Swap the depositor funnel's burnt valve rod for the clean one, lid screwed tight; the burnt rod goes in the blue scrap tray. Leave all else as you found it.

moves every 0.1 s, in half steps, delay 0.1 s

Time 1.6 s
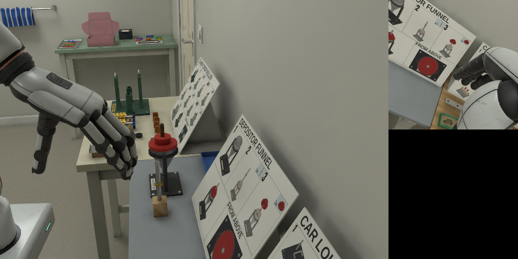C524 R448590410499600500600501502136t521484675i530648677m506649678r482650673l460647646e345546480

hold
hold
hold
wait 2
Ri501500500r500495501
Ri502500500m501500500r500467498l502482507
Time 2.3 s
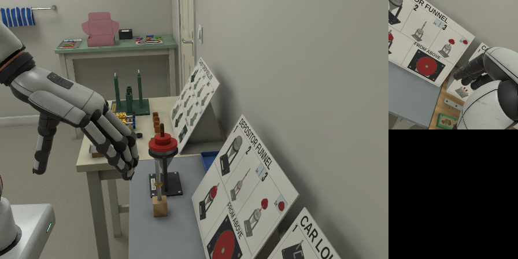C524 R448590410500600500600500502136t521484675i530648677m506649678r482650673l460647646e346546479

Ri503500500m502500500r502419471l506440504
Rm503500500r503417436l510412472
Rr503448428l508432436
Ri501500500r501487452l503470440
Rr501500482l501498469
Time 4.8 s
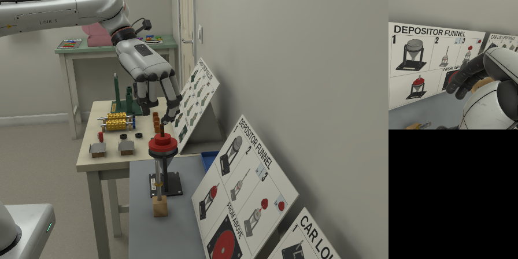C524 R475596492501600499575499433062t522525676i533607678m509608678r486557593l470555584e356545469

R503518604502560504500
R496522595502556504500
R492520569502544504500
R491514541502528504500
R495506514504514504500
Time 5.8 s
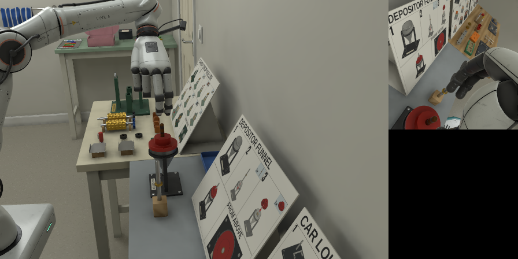C524 R475602525500600500520500402065t521523676i533610678m509610678r486557594l469555585e384552491

hold
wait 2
R498496496
R498496494
hold
hold
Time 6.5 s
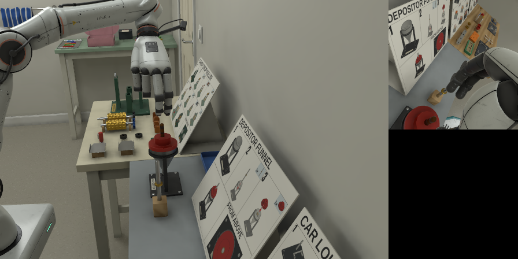C524 R475602525500600500519500402065t521523676i533610678m509610678r486557594l469555585e384552491

R498498498
hold
R498502498t500501500i500499500
R498514500
R500532502
R500552502
R500566500
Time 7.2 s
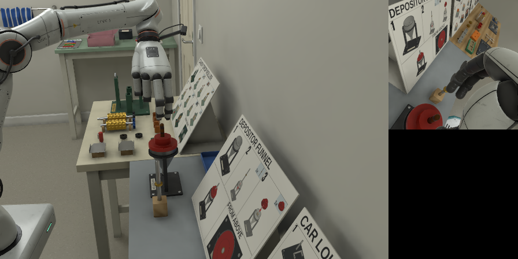C524 R475607525499600500520500402064t521524676i533609678m509610678r486557594l469555585e384552491

R498570500m500499500
R498564500t500504500i500496500m500496500
R498552498t500510500i500490500m500490500
R498536496t500511500i500488500m500488500
R498522496t500510500i500490500m500489500
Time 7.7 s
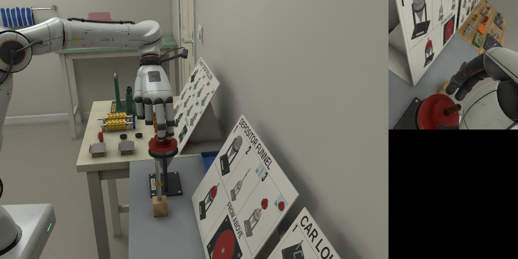C524 R475625526499600500520500402051t522530676i533602678m509603678r486557594l469555585e384552492

R500510498t500504499i500499499m500499499r500500499l501500499
R500508494r500501498l501500498
Rr500501497l501500497
Rr500501497
R500504494l500501498
hold
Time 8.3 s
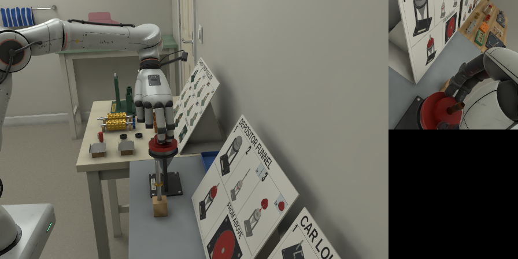C524 R475626526500600501520501402046t521532676i534599677m509600677r486558591l470556582e383552491

Rt501505500m500499500r500500499
Rr500500499
R500504494498494500500l501500499
R500504494498470500500t501506499i500499500r500500499
R500504494498442498500t501507499
R499504492498420498500t500508499i500498500m500499500r500500499l500500499
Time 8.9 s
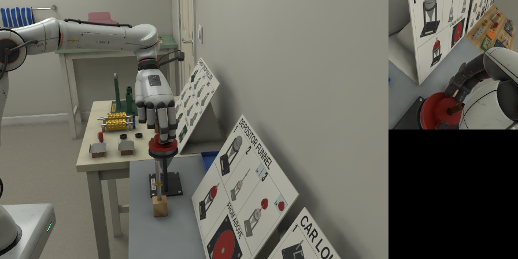C524 R475626526499600501535501406046t523531676i533599677m509599677r486558589l470556580e381551490

R499502492498406498500t498511498i500497500m500497499
R499496492500400498500t498512498r500501498l500500499
R499496492502402496500t496513498i499497500m500497500
R499496490502412496500t494513498m500498500
R499496488502424496500t491513498i500498500l501500499
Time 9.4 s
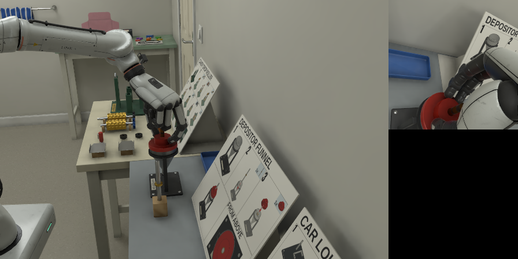C524 R475627527498600500594501466041t533534676i533595677m509596677r486558587l470557579e363545474

R499496488502430498500t488512497m500497499r499500499
R499496486502436498500t486511497i500498499m500497499l500501499
R501496484502444498500t484510498r500500499l500501499
R501494484502448498500t483513498i499494499m500493499r500501499
R503494484502450498500t482512498r500501499l501500499
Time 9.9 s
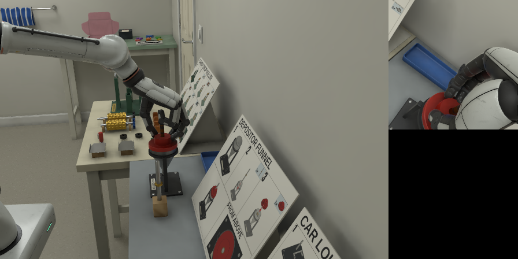C524 R475627528498600499597502522030t543543674i533593676m509596676r486558586l469557578e354545468

R505494486502450498500t481513497i500493499m500491498r500501499
R505494486502448498500t481515496i499491498m500489497r500500498l501500499
R505494486504448498500t481517496r500501498l500501498
R507492487504448498500t482518495i499491498m500488496r499501497l500501497
R509492487502448498500t483514497i499493499m500490497r499501497l500501497
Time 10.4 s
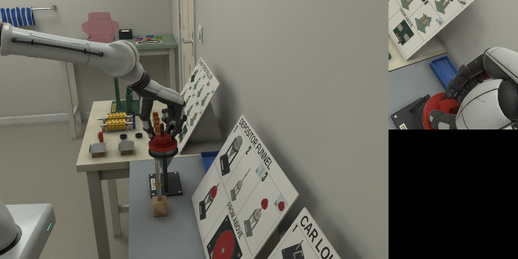C524 R474627528499600500578501562030t540542675i533591677m509596678r486559584l469558576e355545469

R511492487502444498500t483510498i499496499m500491498r500501497
R511492487502438498500t483506499i499498500m500493499r500501497l500501498
R513492489502438498500t483503500i500500499m499495499
R515492489502432498500t484502499i500501500m499496498
R513494491500422498500t486503499r500500501l501499501
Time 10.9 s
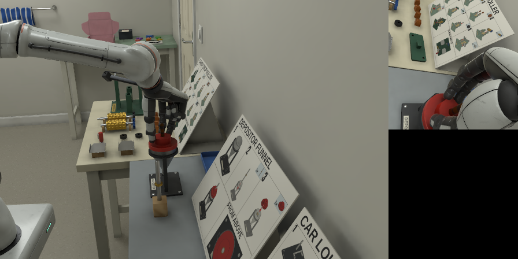C524 R473627527499600500534500594035t535537677i533592677m509596679r486561580l469559572e366545471

R513494493500414498500t487504499i500500501m500497499r500499503l501499503
R514494495500412500500t488506499i500499500m500495499r500499504l501498504
R514494495500412500500t488511498i499496499m500494498l501499502
R512494497500422500500t488512498m499493498r500501499l501500499
R512494499500436502500t492508498i499496499m499494498l500501498
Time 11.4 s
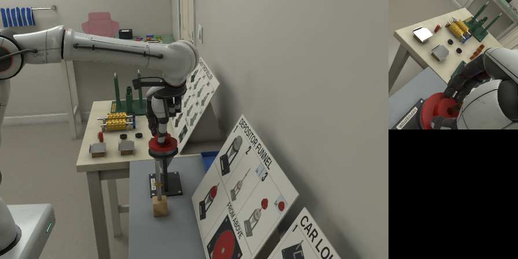C524 R473627526501600500457500590039t534536677i534595678m510598679r486560584l469558576e389552476

R512494501500462502500t497502500i500498500m500497500r500500499l500501500
R512494501t500498500i500499500m501500500r500499501l500500501
Rt498497501i499500500m500501500
Rt498496500i499500499m500501499l500499501
Rt499497500i499500499m500502499
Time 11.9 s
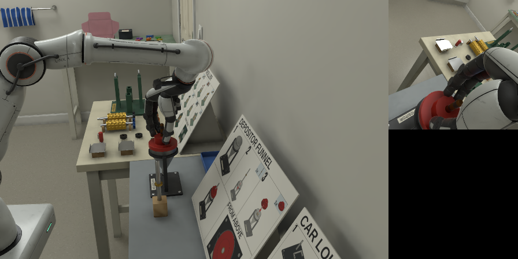C524 R475627526499600500437499578044t535534678i535599679m510600679r486559583l469558575e399557479

Rt498495499i499504499m500505499r500500502l500499502
Rt493491499i499510499m499508499r500500504
Rt490493499i498510499r500500505l501500502
R498498496500512500500t491496500i499506500r499501505l501500502
R493500493500536500500t494500500i500500501r499500503l501500502
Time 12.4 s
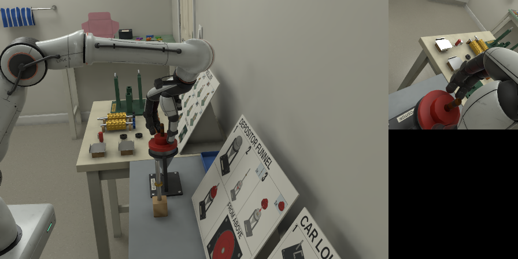C524 R475626526499600500438500578062t526525676i533609678m509608678r486559588l469557578e400557479

R489500491500560500500i500498500r500500503l500500502
R493498493500580498500l500500502
R496496498500590498500t499500500i500499500r500499502l500500502
R498494498502588498500r500499502l500500502
R498496498502586496500l501500502
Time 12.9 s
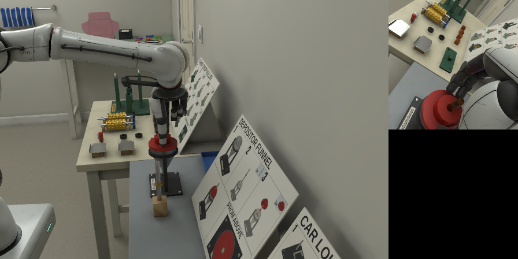C524 R474627525498600499499501600061t522525676i533608678m509608678r486559592l469557581e383549474

R498496498500578496500r500499502
R496496498500566496500l501499502
R498498498500562496500r500499501
R498498500500558496500
R498498498500554496500
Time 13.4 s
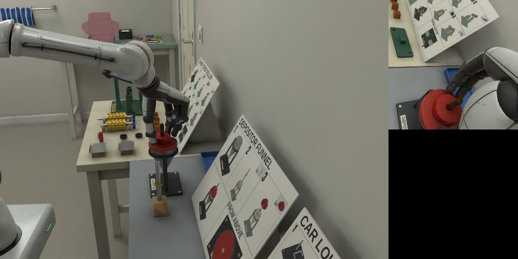C524 R475627525498600500562501578061t522525676i534608678m509608678r486557594l470556584e362545470

R498498498498550498500
R498498498498548498500
R498498498498548498500
R498498498498546498500
R500498500498546498500
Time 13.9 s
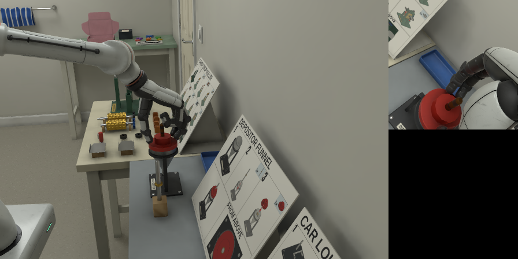C524 R474627525499600501591501542061t522525676i534608678m509608678r486557594l470556584e353545468

R500498498498548498500
R500498498498548498500
R500498498498552500500
R500498498496560500500
R502496500496566498500
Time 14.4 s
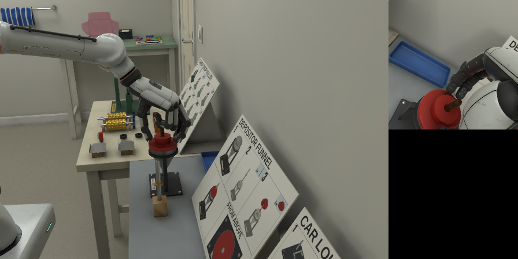C524 R474627525499600501600501496061t522525676i534608678m509608678r486557594l470556584e353545467

R500496500496576500500
R500498500498590500500
R500500502498598502500
R500500502496598502500
R500500504496592504500t500504500i500495500m500496500
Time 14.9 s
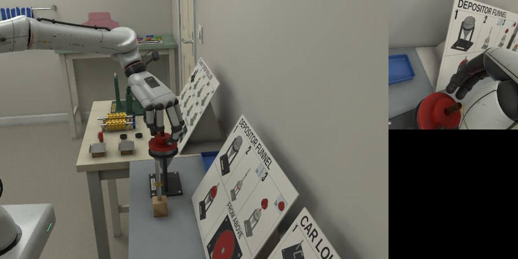C524 R475626526501600502566501425061t522525676i534608678m509608678r486557594l470556584e367546478

R498500504498578504500t500510500i500489500m500490500
R500502500498558504500t500511500i500488500m500488500
R500502496498528502500t500509500i500494500m500495500
R500502494498498502500t501497500i500496500m500495500
R499500492498468502500t502511498i499495499m500496499r500500498l501500499
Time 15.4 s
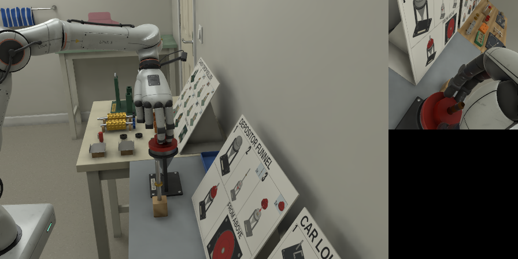C524 R475626526501600501520500402045t520531677i534596678m509598678r486557594l470556584e383552491

R499500492500440500500t503525494i499488497m500490496r500500496l501500497
R500498494500418500500t503540488i498484494m500486494r500500496l501501496
R499498492500404498500i498485495r500500496l501501496
R499498492502400498500t501540488i498483495m499486495r500500496l501501497
R499498492502404496500r500500496l500501497
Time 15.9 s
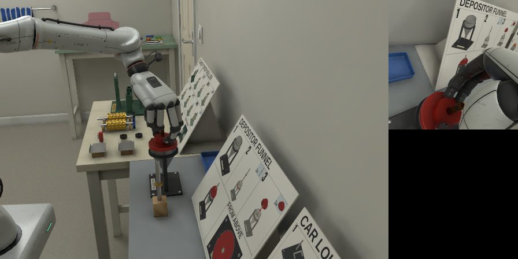C524 R475627526498600500572501430041t523531676i533593677m509594676r486557590l470557580e369547480

R499498490502414496500r500501496l500501497
R499498490502426496500t499538489m500488496r500501496l500501497
R499500492502432498500t500536490i497484496r500501496l500501497
R499500492502440498500t500534491r500501496l500501497
R499500492502448498500t500532492i497485496m500489496l500501497
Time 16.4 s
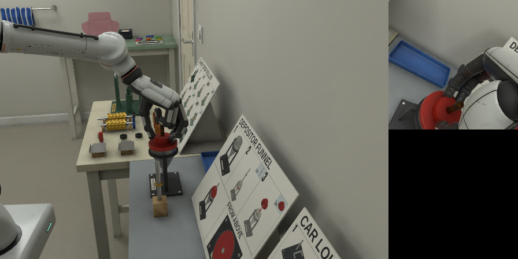C524 R475626527499600499600501506040t525532677i534595678m508594677r486558583l470559575e355545468

R499500492502452498500t498529492m500490496r499501497
R499500492502452500500t497526493i498486496r499502498
R499500492502452500500t497525494m500491497
R500500494502452500500t497525494m500490497r500502499
R500498494502452500500t497528493i497484496m500488496
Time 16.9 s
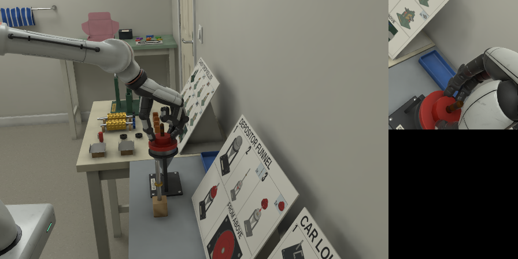C524 R475626526500600499589501545041t526533676i535596678m508595677r486560580l469559572e353545468

R500498494502452500500
R500498494502450500500
R500498494502444500500t498526493
R500496494502440500500m500488496
R500496494502438500500t498524494i498484496
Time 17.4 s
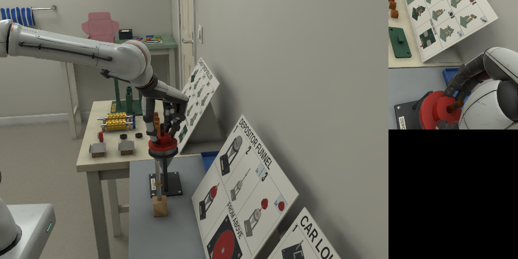C524 R474626526500600499559500581041t525534677i534596678m508596677r486561579l469559572e360545470

R500496494502430502500
R500496494502422502500
R500496494500416502500t500523494i497485496
R498494494500412502500t500522495
R498494494500414502500
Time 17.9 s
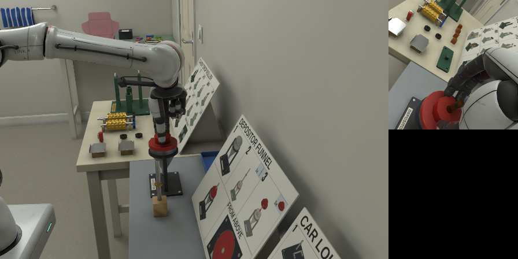C524 R474627526501600500485500599041t523534676i534596679m508596678r486561579l469559572e380548473

R498494494500424502500
R498494494500440504500t501515497i499489498m500491497
R500494494498466504500t501504499i500497499m500497499
Rt501500500i500501500m500501500
R500494494498498502500t501499500i500501500m500501500
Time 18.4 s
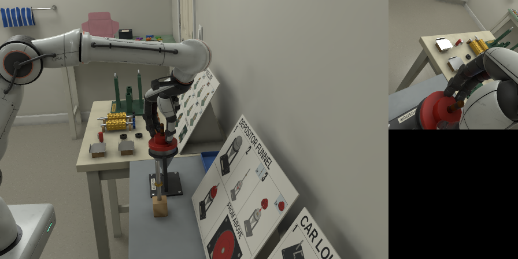C524 R474627526501600501437500578043t522533677i535597679m508598678r486561579l469559572e397556478

Rt500498500i499501500m500501500
Rt500497500i500502500m500501500
Rt500494500i499507499m501505499r500499502l500499502
Rt499493500i499510499m501509499r500499505l500498505
Rt499495500i499507499m501509499r500498505l501496506
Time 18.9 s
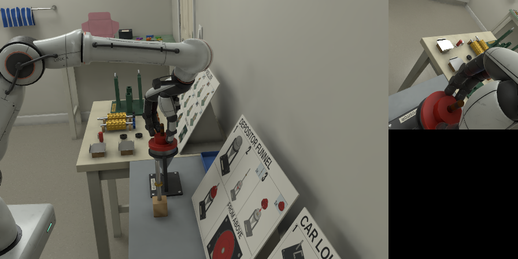C524 R474626525500600500437500578053t522529677i534604678m508603678r486560581l469559573e398556479

R498500498500512500500i500502500m500505500r500498509l501498507
R498504500500536500500m501500500r500499506
R498504500500560500500m500498500r500500505l500500504
R498500500500580498500r500500503
R496496498502590498500r500500503l500500503
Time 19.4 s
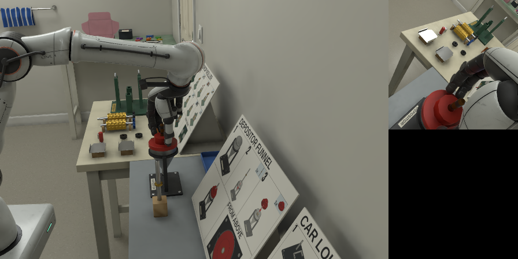C524 R474628526499600499466501594062t522525677i534608678m509608678r486558590l469556582e393553476

R496494498502588498500l501500502
R498496498502586496500r500499502l501500502
R498498498500576496500
R496496498500568496500
R498496498500562496500
